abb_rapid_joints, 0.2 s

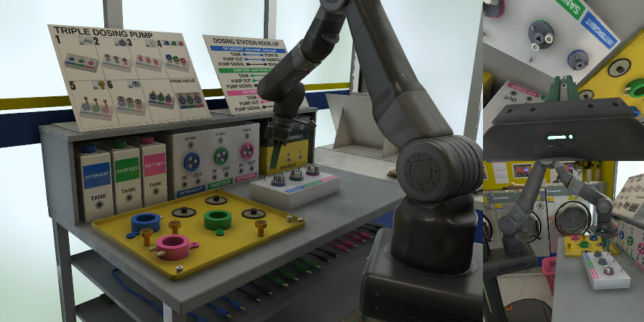R joints 33 44 78 10 52 -58, 513 -338 107, 17 6 -98, -31 95 0, 12. Torso joints 468. Base. Camera 93 826 418, 40 -88 -24, -91 -42 1
MoveAbsJ [33.4,44.3,77.7,10.4,51.9,-57.8], vmax, fine, tool0;
g_MoveTo 11.7;
Set_torso [468.2];
Set_base [0.0,0.0,0.0];

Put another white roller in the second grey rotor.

MoveAbsJ [38.7,43.6,76.6,10.8,56.0,-70.3], vmax, fine, tool0;
g_MoveTo 0.0;
Set_base [-0.1,-0.1,0.0];
